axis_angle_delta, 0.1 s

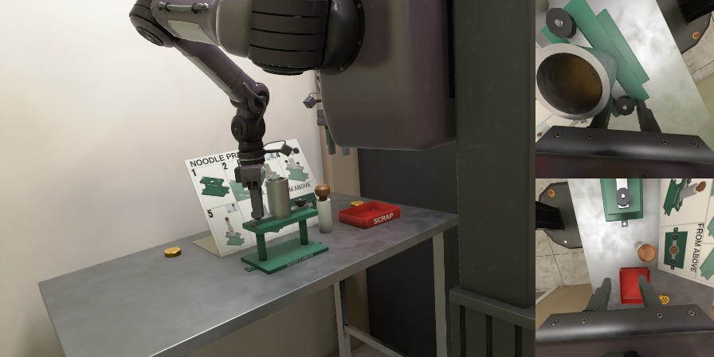R 461 -233 248, 0 0 -100, 100 0 0, 44. L 470 52 145, 0 0 -100, -77 64 0, 40. Base. Camera -364 579 421, 81 -55 -20, -58 -81 -11

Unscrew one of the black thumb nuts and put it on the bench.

right position: 0.0 0.0 0.0
left position: 0.0 0.0 0.0; rotation: 0.02 0.02 -1.00 2.3; gripper: 1.7
base: 0.0 0.0 0.0
